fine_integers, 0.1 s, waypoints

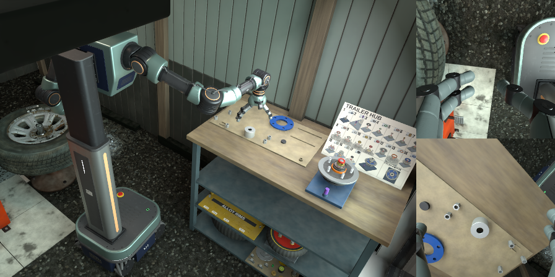R 422 -638 1038, 0 0 -100, -63 77 0, 126, tips 0 -87 138, 12 86 139, -12 86 139. L 104 332 593, -2 12 -99, -8 -99 -12, 30, tips 0 24 145, 12 -23 147, -12 -23 147. Base. Camera -966 -1129 2028, 69 37 -62, 51 -86 6
42160,-63785,103795,10545,-29579,35,12610,0,-8734,13830,1152,8560,13909,-1152,8581,13934,10415,33189,59273,-30205,1249,337,2954,0,2398,14542,1151,-2265,14670,-1152,-2265,14670,0,0,0

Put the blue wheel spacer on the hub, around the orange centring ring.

42182,-63812,103766,10554,-29607,-7,12610,0,-8725,13836,1151,8635,13921,-1152,8615,13916,10461,33190,59286,-30103,1333,390,2970,0,2426,14550,1151,-2298,14679,-1151,-2298,14679,-353,4262,585
